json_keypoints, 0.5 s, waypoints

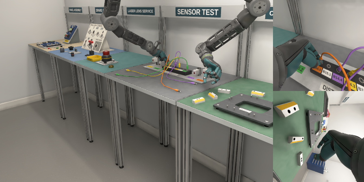R 0 -248 97, -79 17 -59, -22 -98 0, 15, tips 15 26 124, 15 68 125, 7 43 74, -10 40 66. L 489 158 60, 12 -58 -80, -98 -20 0, 0, tips 18 -36 123, 16 -56 125, 6 -45 63, -11 -43 56. Base. Camera -1339 -510 539, 84 43 -34, 44 -90 -6
{"right": {"points": [95.0, -268.9, 167.8, 4.2, -230.8, 97.0, -3.4, -265.2, 97.0], "thumb": [14.9, 25.5, 124.4], "index": [15.1, 68.0, 125.3], "middle": [6.7, 43.5, 74.2], "ring": [-9.7, 40.2, 66.1]}, "left": {"points": [474.3, 227.3, 156.5, 479.2, 155.6, 59.9, 498.8, 159.6, 60.0], "thumb": [17.9, -36.3, 123.5], "index": [16.0, -56.4, 125.4], "middle": [6.5, -44.6, 62.5], "ring": [-10.7, -42.6, 55.9]}, "base": [0.0, 0.0, 0.000]}

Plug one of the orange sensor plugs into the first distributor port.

{"right": {"points": [94.7, -268.9, 167.6, 3.9, -230.7, 96.8, -3.7, -265.1, 96.8], "thumb": [14.9, 25.7, 124.4], "index": [14.9, 67.7, 125.2], "middle": [6.6, 43.6, 74.4], "ring": [-9.7, 40.2, 66.2]}, "left": {"points": [472.4, 228.1, 154.4, 477.1, 156.0, 58.1, 496.7, 160.0, 58.1], "thumb": [17.8, -37.2, 123.5], "index": [16.0, -55.3, 125.4], "middle": [6.4, -44.6, 62.4], "ring": [-10.8, -42.6, 55.8]}, "base": [0.0, -0.1, 0.000]}
